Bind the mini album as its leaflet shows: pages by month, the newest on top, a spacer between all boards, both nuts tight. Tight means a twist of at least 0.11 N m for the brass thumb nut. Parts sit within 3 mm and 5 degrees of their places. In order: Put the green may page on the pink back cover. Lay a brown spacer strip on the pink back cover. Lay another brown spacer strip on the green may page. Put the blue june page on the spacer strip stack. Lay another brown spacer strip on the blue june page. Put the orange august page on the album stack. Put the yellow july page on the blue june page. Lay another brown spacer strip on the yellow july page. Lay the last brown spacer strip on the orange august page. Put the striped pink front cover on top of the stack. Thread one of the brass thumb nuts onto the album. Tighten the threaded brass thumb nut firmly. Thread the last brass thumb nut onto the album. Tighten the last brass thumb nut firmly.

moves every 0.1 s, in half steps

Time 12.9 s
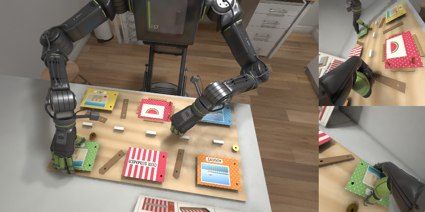C557 R424652293500600502482502402096t507496624i521614620m504612625r487615619l472613596e399601387 L519648319500600500593501537000t521456580i517448626m506456575r490460566l478462560e601622368

L500454502500478500500i501504499
L500466504500460500500
L500476504500446500500
L500482504500440500500
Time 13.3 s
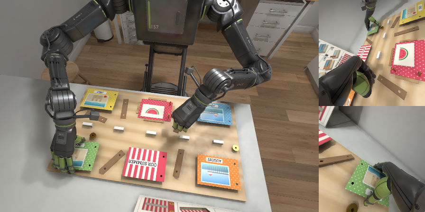C557 R424652293500600502482502402096t507496624i521614620m504612625r487615619l472613596e399601387 L519640319500600499579501561000t521456580i518452625m506456575r490460566l478462560e601620367

L501488506500438500500
L500488504500438500500
L500490504500438500500
L501490506500438498500
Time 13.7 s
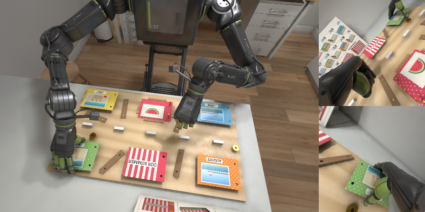C557 R424652293500600502482502402096t507496624i521614620m504612625r487615619l472613596e399601387 L519638320499600499542501591000t521456580i518452625m506456575r490460566l478462560e596622366

L501490506500436498500
L501492506500438500500
L501494506502442500500
L501496506502444498500e465476471
